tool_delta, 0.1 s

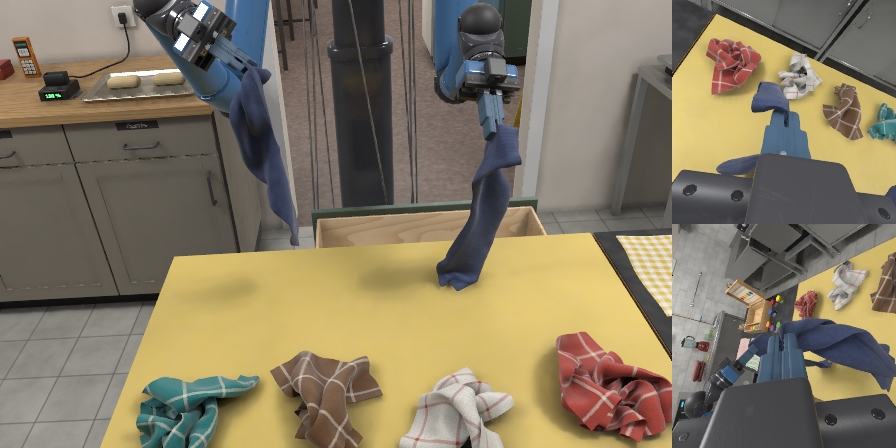R -165 292 938, 71 34 -61, -62 72 -32, 3. L 231 429 924, -3 56 -83, -97 -20 -10, 3. Base. Camera 1547, -4 54 84, 100 7 0

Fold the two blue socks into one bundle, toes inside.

R500500500500500500497 L517486487516505506497 B500500500
